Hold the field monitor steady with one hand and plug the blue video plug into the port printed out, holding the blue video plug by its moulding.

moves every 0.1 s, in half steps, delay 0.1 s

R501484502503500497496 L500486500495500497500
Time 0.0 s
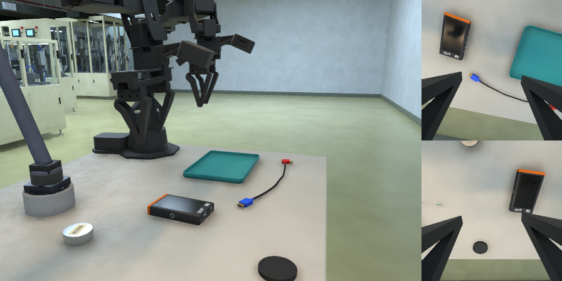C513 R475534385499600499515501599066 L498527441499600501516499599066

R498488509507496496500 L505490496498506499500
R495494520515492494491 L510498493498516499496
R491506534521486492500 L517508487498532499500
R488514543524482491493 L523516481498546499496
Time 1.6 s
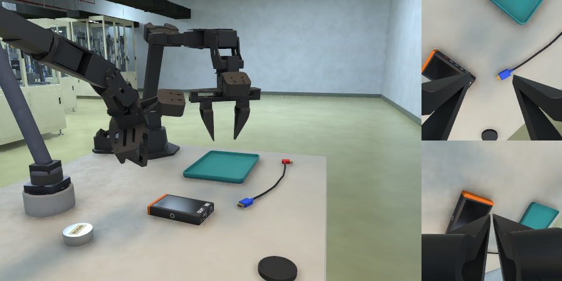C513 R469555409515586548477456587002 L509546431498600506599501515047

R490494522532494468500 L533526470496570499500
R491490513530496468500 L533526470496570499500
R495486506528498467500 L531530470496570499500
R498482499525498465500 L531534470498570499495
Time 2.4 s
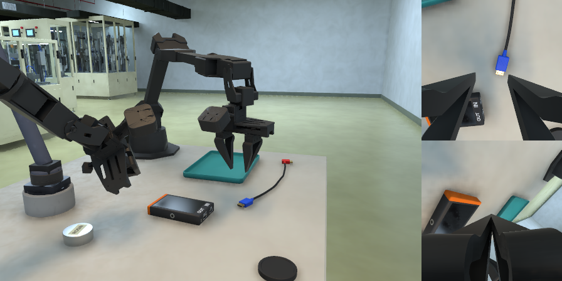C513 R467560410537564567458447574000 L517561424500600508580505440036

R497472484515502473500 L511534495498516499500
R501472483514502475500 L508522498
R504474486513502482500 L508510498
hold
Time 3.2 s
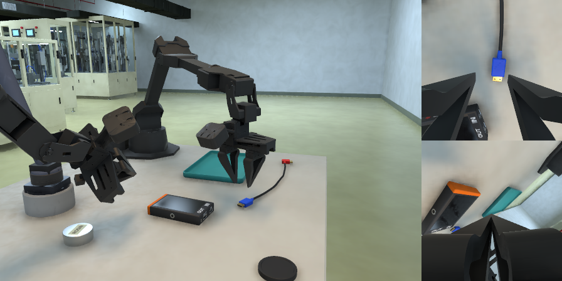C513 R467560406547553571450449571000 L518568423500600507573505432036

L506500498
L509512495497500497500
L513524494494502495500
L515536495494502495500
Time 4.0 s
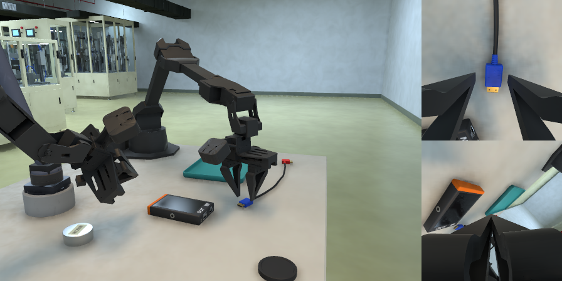C513 R467560406548553570451450571000 L520577422502600505573502431036

L506508498
hold
hold
L504494499498500499464
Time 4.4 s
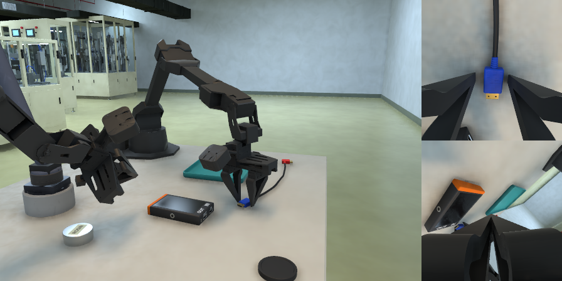C513 R467560406548553570451450571000 L520579422502600505572502431036

hold
hold
hold
hold
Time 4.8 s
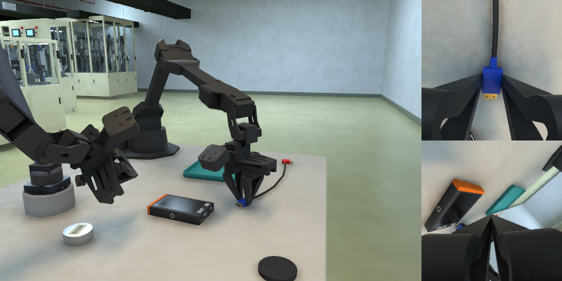C513 R467560406548553570451450571000 L519579422502600505572502431020

hold
R507490504501500496500 L505458488493502496500
R515506502496500495500 L501424481490508495500
R522518498494500495500 L497400476490518493500
R529526493493502496500 L493386471490532493500
R531522491493502496500 L489400464493548496500
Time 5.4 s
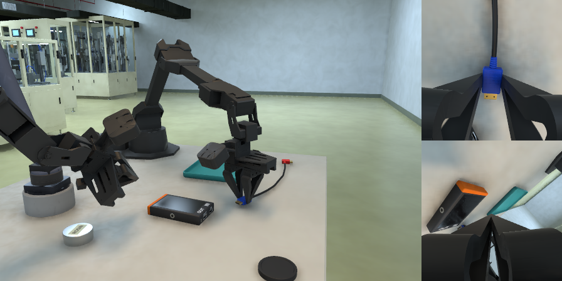C513 R468562405548555569450452573000 L519577422502600506570503428019

R527518492494500495500 L487428462496562499500
R522512498496500495500 L483442457496570499500
R517506501 L478460452496576499500
L474470445498578499500
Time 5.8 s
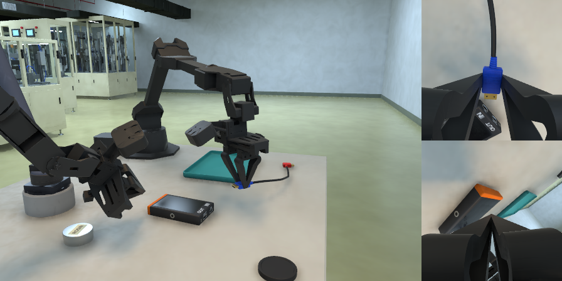C513 R471568402549558565450457575000 L517567417503600504543502410019

R508492506 L472476439496578499500
L471482438496576499500
L471488438494572500500
L473500443493562498500
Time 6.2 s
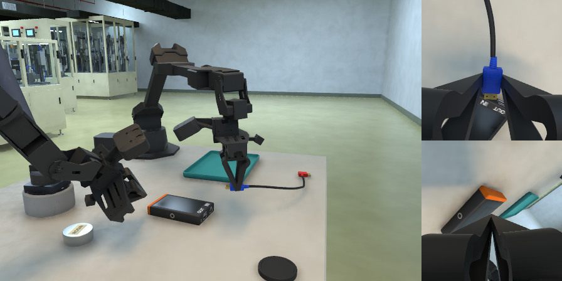C513 R471569402549558565450458576000 L513565409504600502499502400019

L474512447493552498500
L477522459495538497500
L480528468496526499500
L487522479496516499500
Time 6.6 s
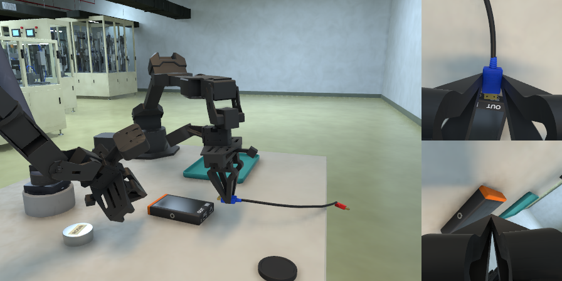C513 R471569402549558565450458575000 L509569402504600500468501405019

L494512485
L497500488
hold
hold
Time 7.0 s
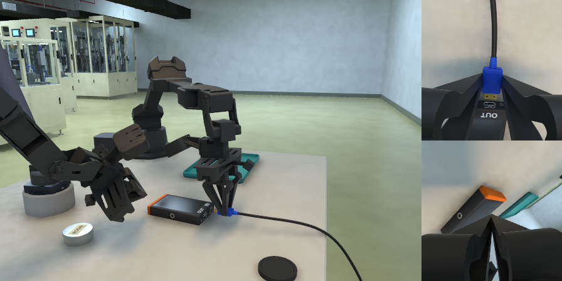C513 R471569402549558565450458575000 L508574400504600500462501408019

hold
hold
hold
hold
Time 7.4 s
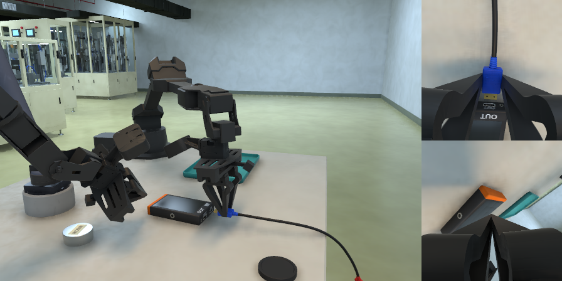C513 R472569402549558565450458575000 L508574400504600499462501408019

hold
hold
hold
hold
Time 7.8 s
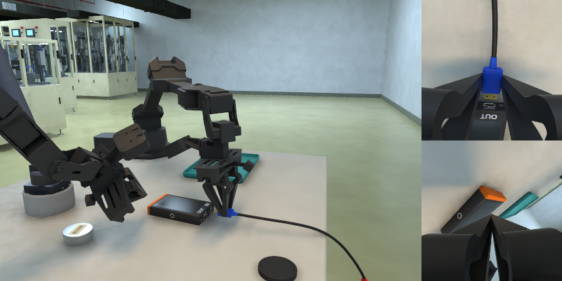C513 R472569402549558565450458575000 L508574400504600499462501408019

hold
hold
hold
hold
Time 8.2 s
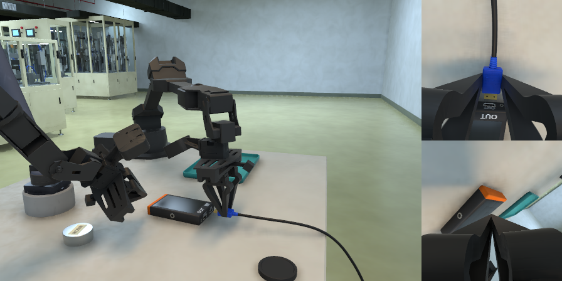C513 R472569402549558565450458575000 L508574400504600499462501408019

hold
hold
hold
hold
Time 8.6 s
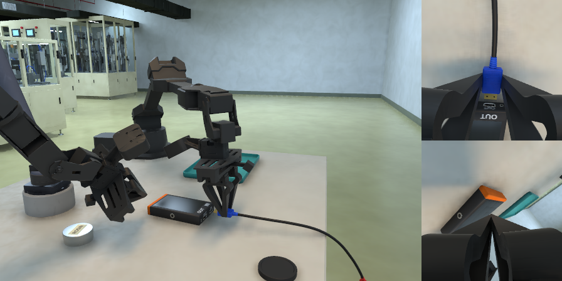C513 R472569402549558565450458575000 L508574400504600500462501408019

hold
hold
hold
hold
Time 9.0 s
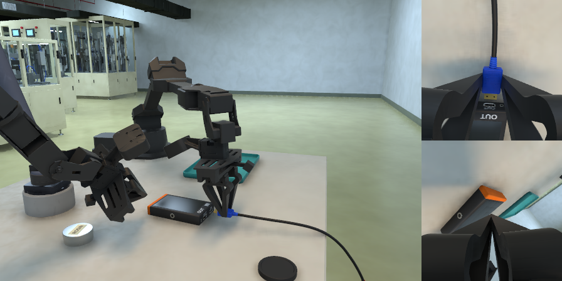C513 R472569402549558565450458575000 L508574400504600500462501408019

hold
hold
hold
hold
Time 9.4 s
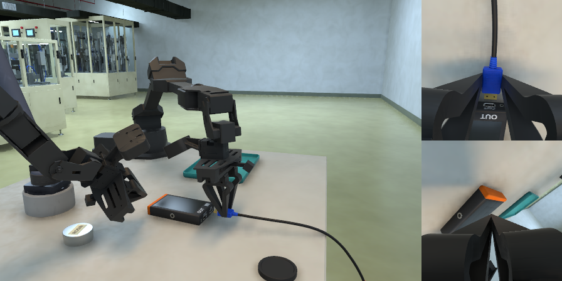C513 R472569402549558565450458575000 L508574400504600500462501408019

hold
hold
hold
hold
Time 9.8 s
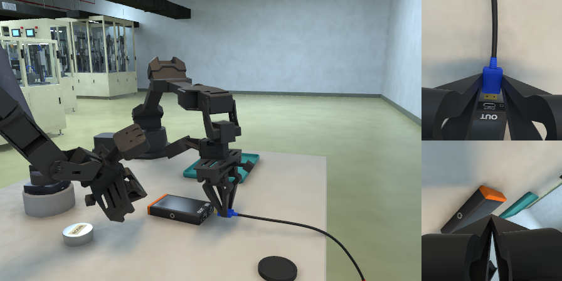C513 R472569402549558565450458575000 L508574400504600500462501408019

hold
hold
R510494512502502499500 L494492495
R516502518 L493494496498504501500
